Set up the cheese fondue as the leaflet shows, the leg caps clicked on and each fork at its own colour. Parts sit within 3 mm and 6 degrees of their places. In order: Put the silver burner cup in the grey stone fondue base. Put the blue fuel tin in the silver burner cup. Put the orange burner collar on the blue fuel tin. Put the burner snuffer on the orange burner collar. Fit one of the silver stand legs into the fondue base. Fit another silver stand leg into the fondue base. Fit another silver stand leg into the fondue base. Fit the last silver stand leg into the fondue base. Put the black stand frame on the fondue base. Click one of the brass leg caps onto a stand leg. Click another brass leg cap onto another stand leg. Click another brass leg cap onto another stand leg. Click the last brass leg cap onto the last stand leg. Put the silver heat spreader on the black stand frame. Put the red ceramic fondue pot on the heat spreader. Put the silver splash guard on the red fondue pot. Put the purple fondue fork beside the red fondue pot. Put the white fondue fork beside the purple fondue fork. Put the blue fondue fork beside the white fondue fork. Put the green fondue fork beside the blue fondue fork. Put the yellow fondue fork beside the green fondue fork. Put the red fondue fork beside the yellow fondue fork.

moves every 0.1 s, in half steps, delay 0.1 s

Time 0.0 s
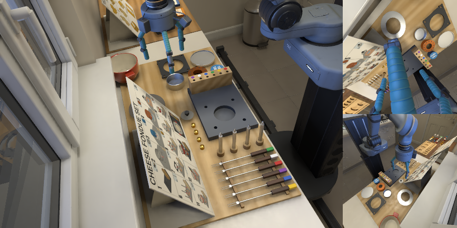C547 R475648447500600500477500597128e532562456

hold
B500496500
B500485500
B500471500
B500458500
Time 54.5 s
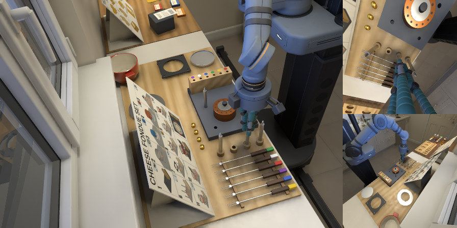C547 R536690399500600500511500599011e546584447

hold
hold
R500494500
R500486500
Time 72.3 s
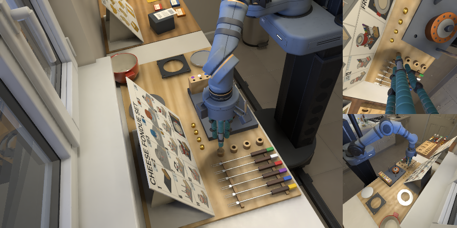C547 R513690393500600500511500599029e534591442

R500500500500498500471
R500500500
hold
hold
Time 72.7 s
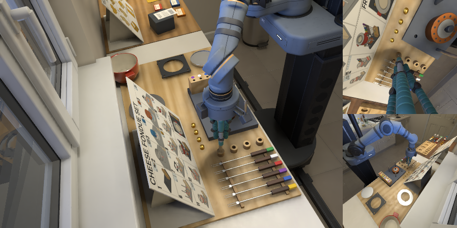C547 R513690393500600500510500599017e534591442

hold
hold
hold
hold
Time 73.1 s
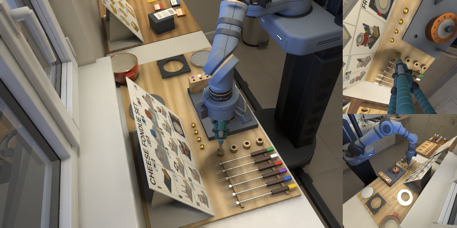C547 R513690393500600500510500599011e534591442

hold
hold
R500492500
R500484500
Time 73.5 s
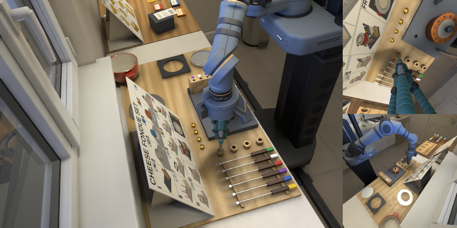C547 R513690393500600500510500599010e534591442

R500470500
R500456502
R499450510
R497452522
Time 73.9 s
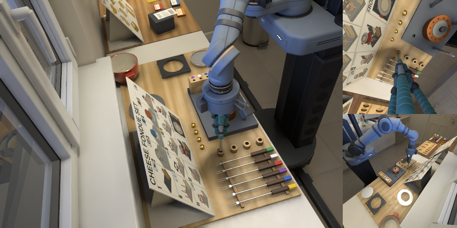C547 R513682394500600500510500600010e534587443

R496462544500502500500
R495474564
R494490582
R493506588
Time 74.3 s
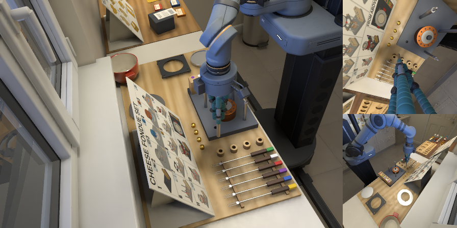C547 R512675405499600499511501599010e535579452

R494520574e491492553
R497526552e492502532
R499526528
R500522508
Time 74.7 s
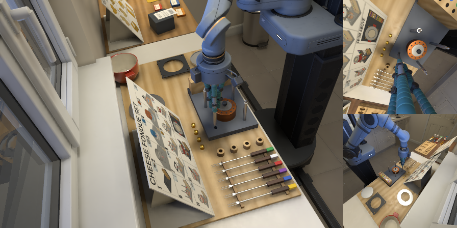C547 R511680419500600500511501599010e533576464

R500514502
hold
hold
hold
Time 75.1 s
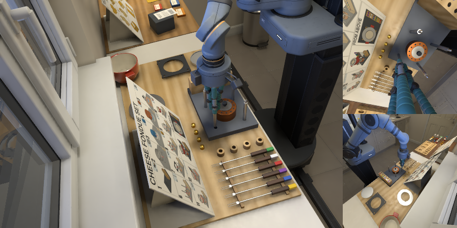C547 R511682420500600500511500599010e533577464

hold
R500500498
R500502498
R502506498
R502508498
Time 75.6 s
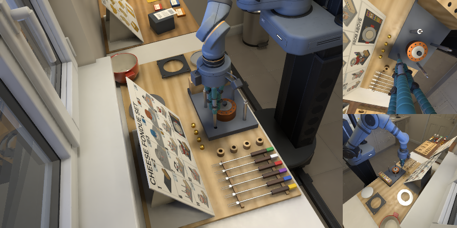C547 R511682420500600500511500599010e533577464

R502508498
R502510498
R500510500
R500510500
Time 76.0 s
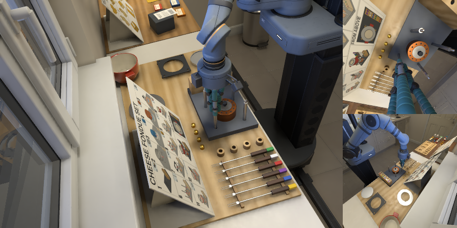C547 R511684419500600500511500599010e533578463

R500510500
R500508500
R500508500
R500508500
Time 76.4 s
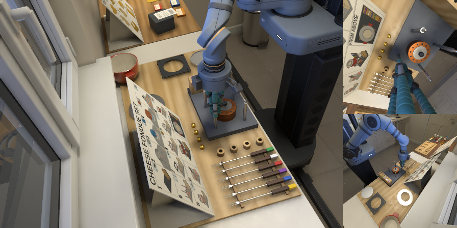C547 R511687419500600500511500599010e532579462

R500508500
hold
R500502500
hold
hold
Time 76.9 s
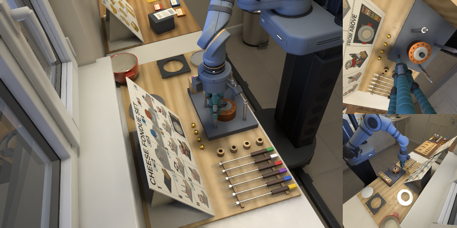C547 R511688419500600500511500599010e532580462

R500502500500500500519
hold
hold
hold
hold
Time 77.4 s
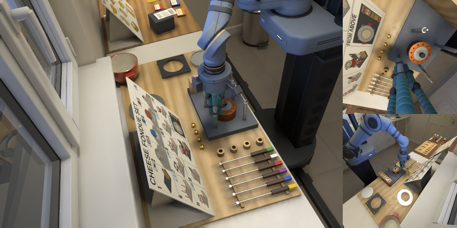C547 R511688419500600500511500599022e532580461

hold
hold
hold
R500488500500500500526
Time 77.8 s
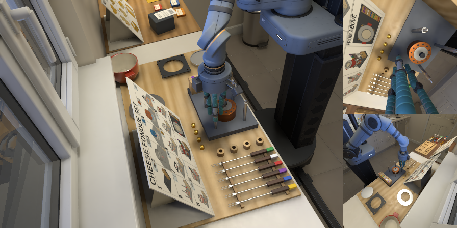C547 R511688419500600500511500599029e532580462

R500474500
R500454502
R500438504
R495434516
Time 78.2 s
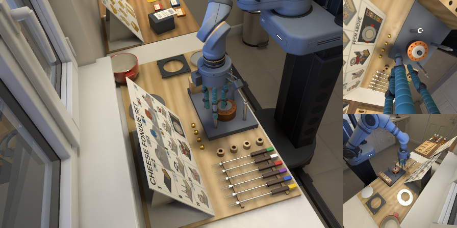C547 R512681419500600500511500599050e533577464

R490440533
R485458559
R478478581502498500500
R475494595
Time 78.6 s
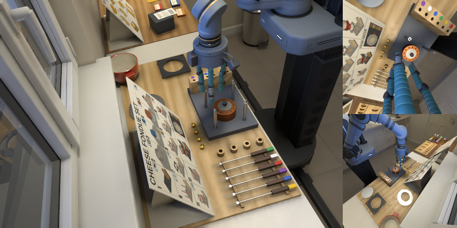C547 R509670429499600499511501599055e535569473

R473502603502496498500
R473504605
R473506605500498500500
R473512605500498500500
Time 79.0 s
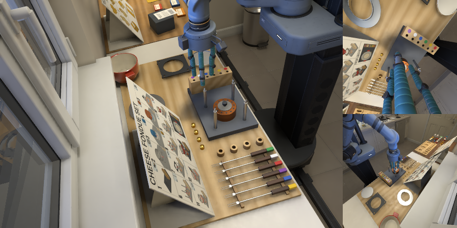C547 R503670451500600500508500600055e533564488

R475522603502498498500
R475532599502498500500
R475542595502498500500
R477548593502498500500
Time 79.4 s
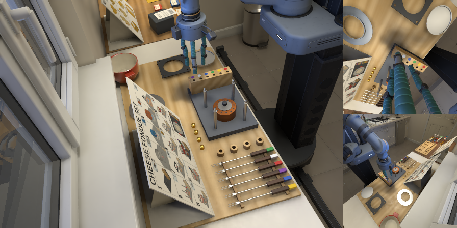C547 R498676474500600500506500600055e531563502

R477552593500496500500
R477554593e470528548
R477554593
R478554587500498502500
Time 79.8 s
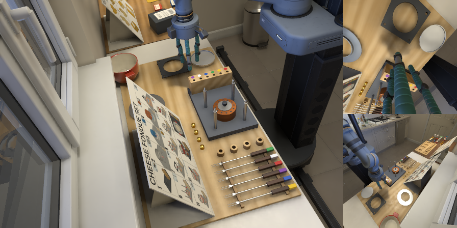C547 R492687495501600500504500600055e525567512

R480556581
R485556563502498500500
R488552545
R493540522
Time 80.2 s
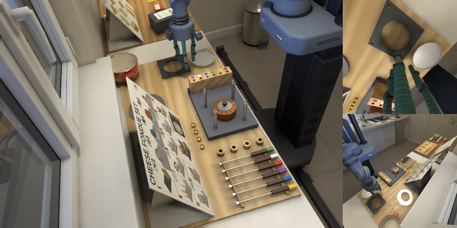C547 R489700510501600500503500600055e517575520

R496528508500500502500
R500514500
hold
hold
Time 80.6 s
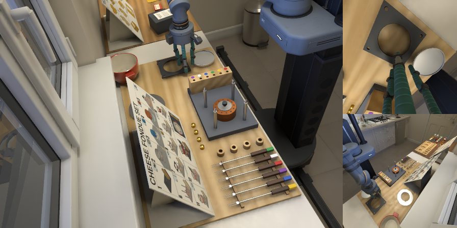C547 R488705512500600500503500600055e513579521

hold
hold
R498510500
R496520500
R496524500
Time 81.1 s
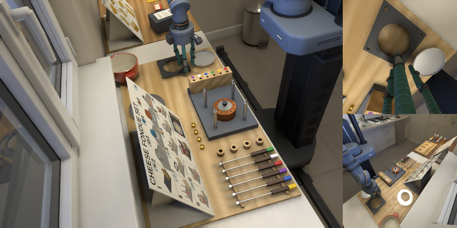C547 R488706512500600500502500600055e513580520

R498522500
R500514500
hold
hold
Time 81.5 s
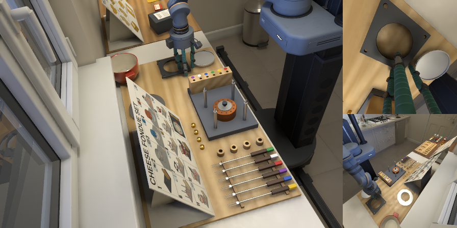C547 R487710512500600500503500600055e510583520

R500500500500500500460
R500500500500500500460
R500500500500500500460
R500500500500500500460
R500500500500500500460
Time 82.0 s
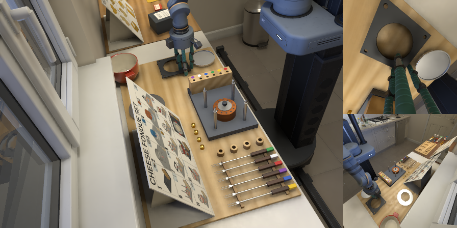C547 R487710512500600500503500600041e510583520

hold
hold
hold
hold
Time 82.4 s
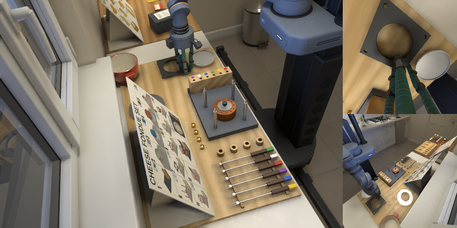C547 R487710512500600500503500600040e510583520

hold
R500490500
R500478500
R502460494
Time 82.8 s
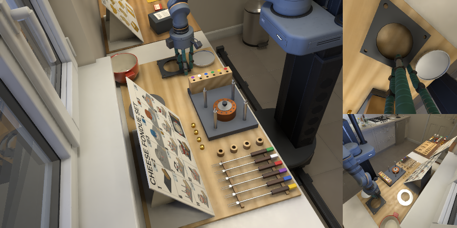C547 R488710512501600500503500600040e511583520

R509444484
R520436467
R528436451
R537440436
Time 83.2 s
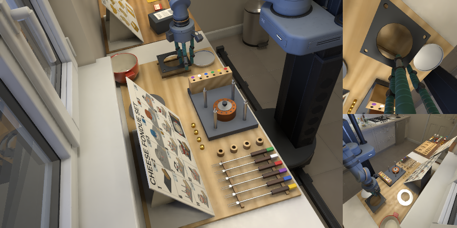C547 R490699509500600499503501600040e517574519

R542446426
R546450422
R546450420
R544450420
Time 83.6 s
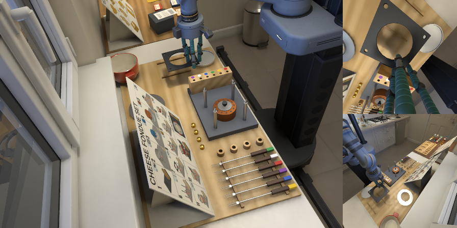C547 R499687493500600500503500600040e528566512

R546450420
R546456418
R548462417
R550472413
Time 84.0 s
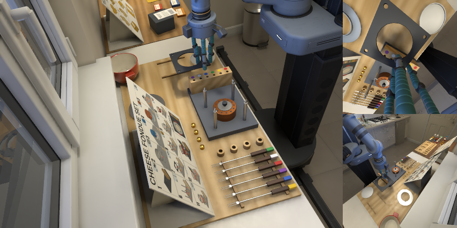C547 R509676475500600500503500600040e537561505

R550480411
R552490411e518508451
R551494409
R554496411
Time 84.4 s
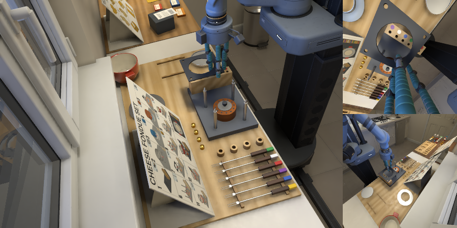C547 R520672456501600501503499600040e541561494

R551496409
R548502415
R542510426
R533520444
